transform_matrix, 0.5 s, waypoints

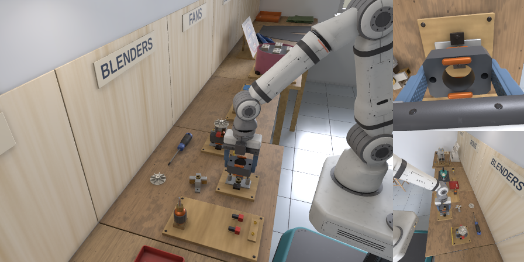R 411 217 91, 0 0 -100, -98 -19 0, 78. Camera 185 915 695, 41 -73 -55, -87 -49 0
matrix: 0.192 -0.981 -0.002 0.411 -0.981 -0.192 -0.001 0.217 0.000 0.002 -1.000 0.091; gripper: 0.078

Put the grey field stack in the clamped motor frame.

matrix: 0.192 -0.981 -0.001 0.413 -0.981 -0.192 0.000 0.217 0.000 0.001 -1.000 0.090; gripper: 0.068
